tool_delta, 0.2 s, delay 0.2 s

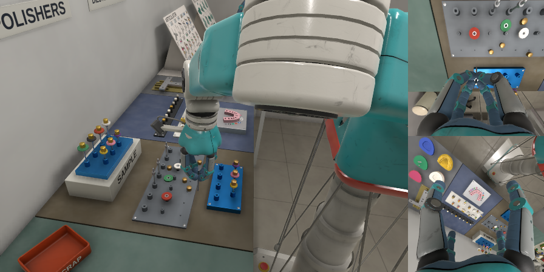R 175 159 884, 0 100 0, -26 0 -97, 126, tips 0 -73 123, 72 0 123, 0 72 123, -72 0 123. L 4 391 448, -1 100 0, -59 -1 81, 3, tips 0 8 123, 8 0 124, 0 -8 123, -9 0 123. Camera 1341, 2 55 84, 100 -4 0

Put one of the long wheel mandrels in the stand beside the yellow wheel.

R500500500500500500500 L459481511501500500497t500494497i489500494m500510495r510500494
